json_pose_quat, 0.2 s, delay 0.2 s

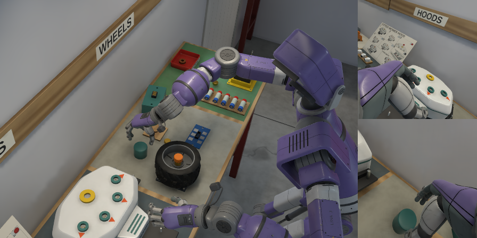R 641 9 948, 0 0 -100, 99 -14 0, 68, tips 15 5 124, 24 87 125, 6 88 126, -10 40 66. L 479 369 1091, 50 -65 -57, -79 -61 -1, 53, tips 15 -13 124, 21 -81 125, 4 -81 125, -13 -81 122. Base. Camera 369 1076 2149, 9 -71 -70, -98 -19 7
{"right": {"position": [0.641, 0.009, 0.948], "rotation": [0.001, -0.756, -0.655, 0.000], "gripper": 0.068, "thumb": [0.015, 0.005, 0.124], "index": [0.024, 0.087, 0.125], "middle": [0.006, 0.088, 0.126], "ring": [-0.010, 0.040, 0.066]}, "left": {"position": [0.479, 0.369, 1.091], "rotation": [0.203, 0.795, -0.393, 0.416], "gripper": 0.053, "thumb": [0.015, -0.013, 0.124], "index": [0.021, -0.081, 0.125], "middle": [0.004, -0.081, 0.125], "ring": [-0.013, -0.081, 0.122]}, "base": [0.000, 0.000, 0.000]}

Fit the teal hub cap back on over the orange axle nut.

{"right": {"position": [0.641, 0.009, 0.944], "rotation": [0.000, -0.756, -0.655, -0.002], "thumb": [0.015, 0.006, 0.124], "index": [0.024, 0.088, 0.125]}, "left": {"thumb": [0.015, -0.012, 0.124], "middle": [0.004, -0.080, 0.125], "ring": [-0.013, -0.082, 0.121]}}
